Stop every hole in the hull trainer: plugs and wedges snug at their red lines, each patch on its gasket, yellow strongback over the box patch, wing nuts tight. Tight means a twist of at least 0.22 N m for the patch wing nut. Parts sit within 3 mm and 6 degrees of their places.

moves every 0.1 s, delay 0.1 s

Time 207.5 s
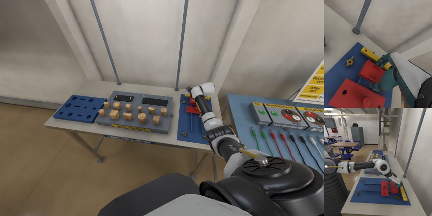C549 R563664412500600500515500599054t515512625i523581625m507581626r490540566l479540559e556613308 E477549

Rt500504500i500495500m500498500
Rt500500499i501500500
Rt501511499i500495500m500494499r500500499l500500499
Rt501522496i499490498m499489497r500500497l500500497
Rt502529494i498486497m499485496
Rr500500497l501500497
Rt502529493i499484497m500484495r500500497
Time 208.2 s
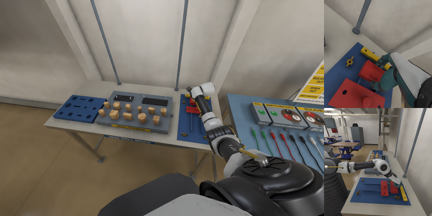C549 R563664412500600500515500599046t515516624i523577625m506577625r490540563l479540557e556613307 E477549

Rl501501498
Rr500500497l500500498
hold
R500496499m499485496r500501497l500500498
R500488499
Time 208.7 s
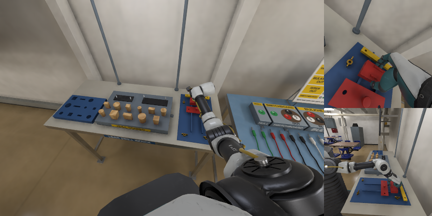C549 R563664412500600500516500599046t515516624i524577625m507577625r490540559l479540553e556613307 E477549

R500478499
R499466499r500501499l500501499
R498457498
R490451498
R480451498r499501499l500501499
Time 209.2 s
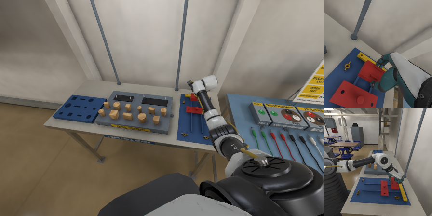C549 R561648412500600500515500599046t515516624i524577625m506577625r490542557l478541552e559612308 E477549

R464463497
R450477496
R442489496
R441494497
R442497496
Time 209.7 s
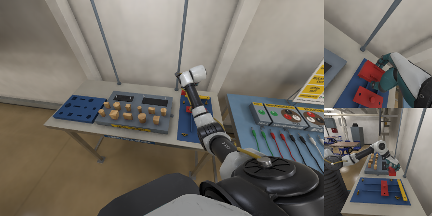C549 R537638411500600500516500599046t515516624i524577625m506577625r490542556l478542551e543613310 E477549

R443497495
R443497496
R443497496
R442498496
R442499496
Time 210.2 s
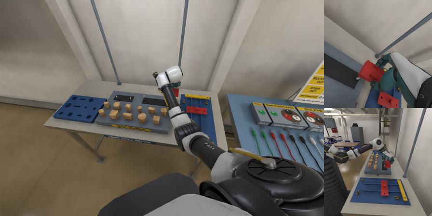C549 R508638409500600500516500599046t515516624i524577625m506577625r490542556l478542551e520611309 E477549

R444504496
R449510496
R462520496
R477527497
R490526498
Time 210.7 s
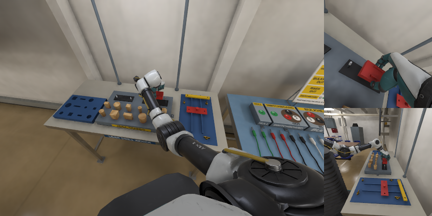C549 R487647408501600500516500599046t515515624i524577625m506577625r490542556l478542551e507607308 E477549

R497519499
R500509499
hold
R499497498
hold
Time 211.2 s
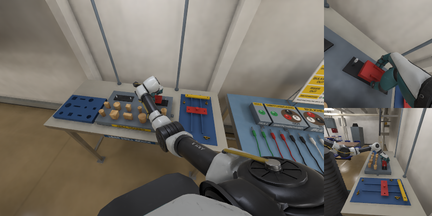C549 R486653408500600500516500599046t515515624i524577625m506577625r490542556l478542551e507607307 E477549

hold
R500502499
R500506499
R500507498
R500504498
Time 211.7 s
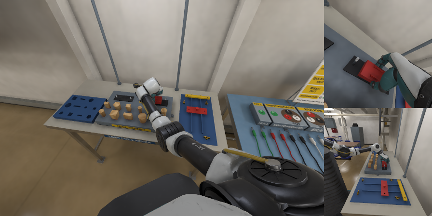C549 R486655408500600500515500599046t515515624i524577625m506577625r490542556l478542551e507607307 E477549

R500501498
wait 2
R500500499t502515498i499492499m500492498
Rt500499500i500499500m500499500
Rt500498500i500502500m500502500
Rt500497500i500504500m500504500
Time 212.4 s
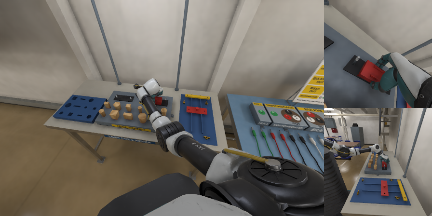C549 R486656408500600500516500599049t515513624i524577625m506577625r490542556l478542551e507607308 E477549

R499499498t500491500i500511500m500510500r500499502l500499501
Rt500491500m500510500r501497503l501498505
R499497498500500500500t500495500i500505500m500506500r500499506l500499503
Ri500501500r500499504l501499505
Rt500501500r500500503l501499504
